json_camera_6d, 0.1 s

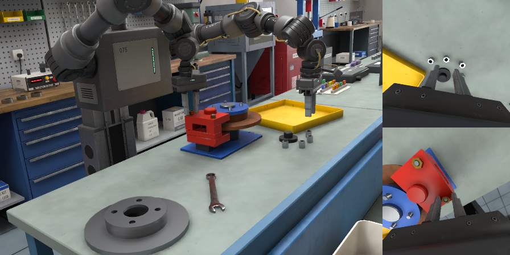R 0 -59 1294, 7 96 29, -88 19 -44, 26. L 407 -54 1300, 7 96 29, -53 28 -80, 34. Base. Camera 459, -7 -96 -29
{"right": {"position": [0.000, -0.059, 1.294], "rotation": [0.476, 0.222, -0.851, -0.877, 0.191, -0.440], "gripper": 0.026}, "left": {"position": [0.407, -0.054, 1.300], "rotation": [0.843, 0.093, -0.530, -0.533, 0.280, -0.798], "gripper": 0.034}, "base": [0.000, 0.000, 0.000]}

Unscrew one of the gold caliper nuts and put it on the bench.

{"right": {"position": [0.000, -0.058, 1.294], "rotation": [0.009, 0.281, -0.960, -0.997, 0.070, 0.012], "gripper": 0.026}, "left": {"position": [0.407, -0.054, 1.299], "rotation": [0.843, 0.094, -0.530, -0.533, 0.280, -0.798], "gripper": 0.034}, "base": [0.000, 0.000, 0.000]}
